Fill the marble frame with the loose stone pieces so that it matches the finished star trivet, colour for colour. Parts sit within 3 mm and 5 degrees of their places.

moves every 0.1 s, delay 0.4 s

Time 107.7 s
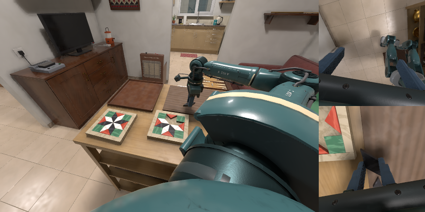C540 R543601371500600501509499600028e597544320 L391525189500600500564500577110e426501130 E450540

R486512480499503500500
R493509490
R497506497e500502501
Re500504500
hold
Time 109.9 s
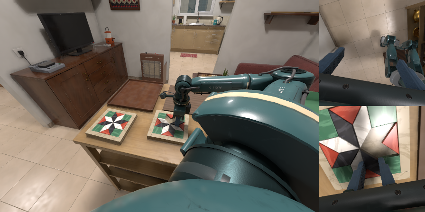C540 R525611347500600500523500597028e595543323 L391525189500600500564500577110e426501130 E450540

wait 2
R500496500
R501492501500500500506
R507488504500502500500
R515486507500504500500
R528487514500508500500
R538489520501511500500e516505474
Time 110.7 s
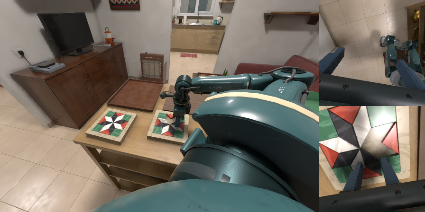C540 R525610347500600500524500597037e595543323 L391525189500600500564500577110e426501130 E450540

R545493523500513500500e516504473
R548496524500514500500e513504475
R549500525500514500500e510504479
R548503525500514500500
R546507524500514499500
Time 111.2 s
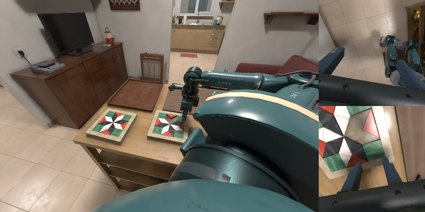C540 R536604353500600500534500594043e601544315 L391525189500600500564500577110e426501130 E450540

R542509522501513499500
R532512517501509500500e501503497
R522513511500506500500e500505499
R510508505
R503503502501501499500
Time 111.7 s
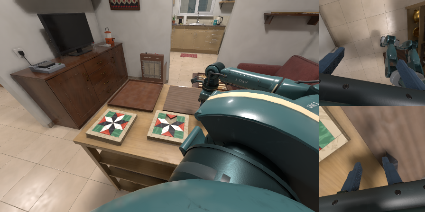C540 R562605365500600499557501582043e605545305 L391525189500600500564500577110e426501130 E450540

hold
hold
R500504498
R500507497
R501508497
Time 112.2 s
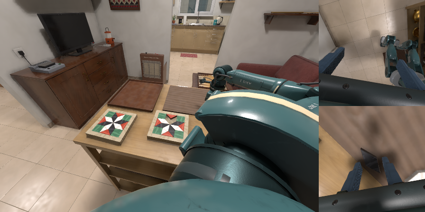C540 R572609370500600499565501576043e606546304 L391525189500600500564500577110e426501130 E450540

R500507499500500500494
R500505500
R500503500
hold
hold
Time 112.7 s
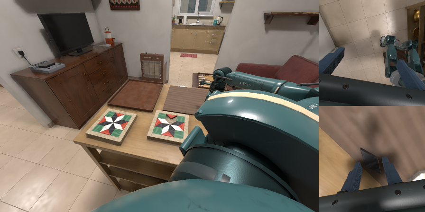C540 R572611369500600500565500576043e606546304 L391525189500600500564500577110e426501130 E450540

R500500500500500500483
hold
hold
hold
hold
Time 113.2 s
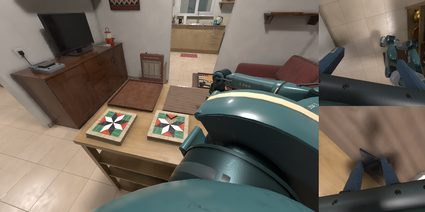C540 R573613369501600500565500576037e606546304 L391525189500600500564500577110e426501130 E450540

hold
R500495500
R499490500
R494484498500503500500
R488481497500506500500
R480482495499511500500e498501505
R472484493499515501500e496502509
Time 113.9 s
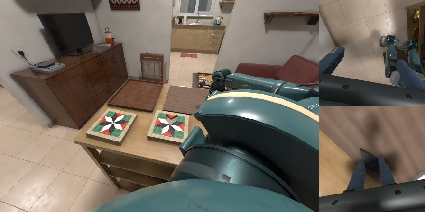C540 R573612369501600500565500576028e606546303 L391525189500600500564500577110e426501130 E450540

R466488492499518501500e496501510
R464493490499519500500e494499514
R463497490499520500500e493500515
R464499490500520500500
R464499491500520500500
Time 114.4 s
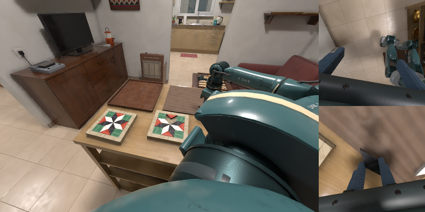C540 R564603367500600500576500565028e605545305 L391525189500600500564500577110e426501130 E450540

R464500491499520500500
R464500491499520501500
R464500490500520501500
R464501490500520500500
R464503491499519500500
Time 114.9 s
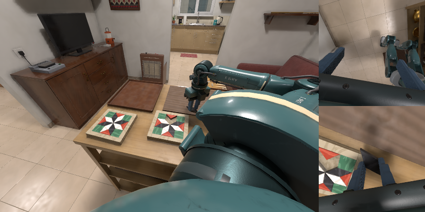C540 R545602362501600500594499534028e601545314 L391525189500600500564500577110e426501130 E450540

R465506491499519500500
R469509492499518500500
R476511494500513500500
R484511496500508501500
R492508498500504501500
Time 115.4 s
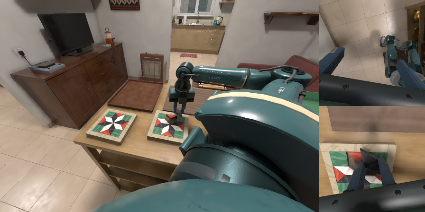C540 R525602358500600500600500498028e593543326 L391525189500600500564500577110e426501130 E450540

R498505500500502500500
hold
R501501500
hold
hold
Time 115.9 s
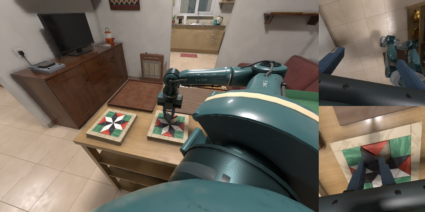C540 R514608355500600500597500477028e585542334 L391525189500600500564500577110e426501130 E450540

R500501499500499500500
R500503499
R500504500
R500504500
R500504500
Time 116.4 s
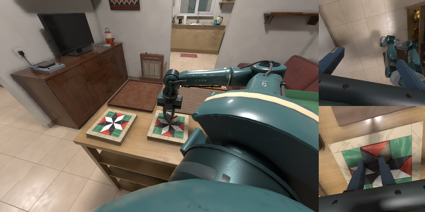C540 R514608355500600500597500476028e585542334 L391525189500600500564500577110e426501130 E450540

R500504500
R499504501
R499503501
hold
hold
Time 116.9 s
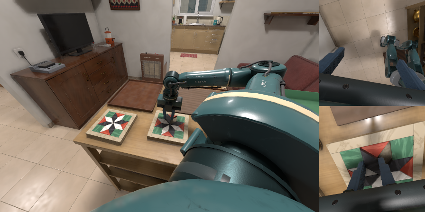C540 R514610355500600500597500477028e585542334 L391525189500600500564500577110e426501130 E450540

hold
R500500500500500500514
R500500500500500500509
hold
hold
hold
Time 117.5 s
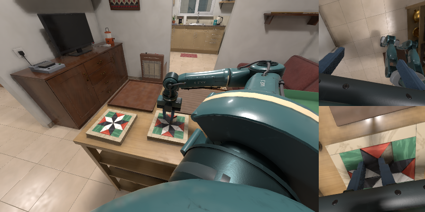C540 R514612355500600500597500477028e584542334 L391525189500600500564500577110e426501130 E450540

hold
R500496500
R502492500500499500506
R508488502e508503492
R517486504500499500500e515505486
R531487508500498500500
R543489512500497500500
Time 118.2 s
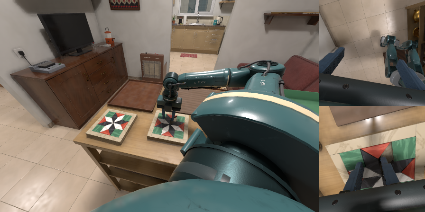C540 R514611355500600500597500477037e584542334 L391525189500600500564500577110e426501130 E450540

R551492514500497500500
R554495515500496500500e525505466
R556498515501496500500e520505468
R555500516501496500500e518505469
R556501515500497499500e513503475
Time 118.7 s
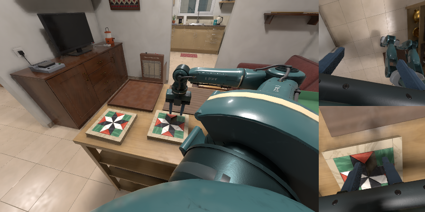C540 R524604358500600500598500480043e593543325 L391525189500600500564500577110e426501130 E450540

R555501515500497499500e510502479
R555500515501496499500e508501482
R555500516501496500500e506502485
R556502516500496500500
R555504515500496499500
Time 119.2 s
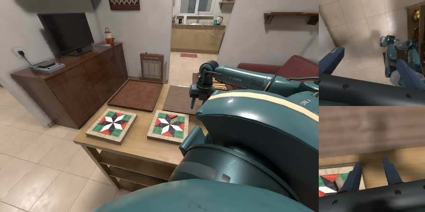C540 R553603365499600500599501487043e604545309 L391525189500600500564500577110e426501130 E450540

R553506514501496499500
R548509513501497499500e499502503
R537512511501498499500e498506504
R524512508
R511508504500499499500
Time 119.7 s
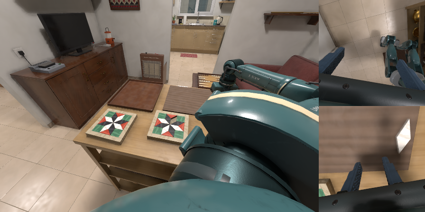C540 R586604374499600499600501494043e606546302 L391525189500600500564500577110e426501130 E450540

hold
hold
R500500500
hold
R500504501
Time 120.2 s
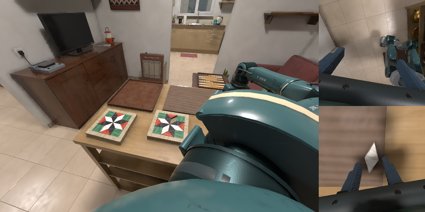C540 R603608378500600499600500498043e606547304 L391525189500600500564500577110e426501130 E450540

R500508502
R500509502500499500500
R500507501500499500494
R500505500
R500503500
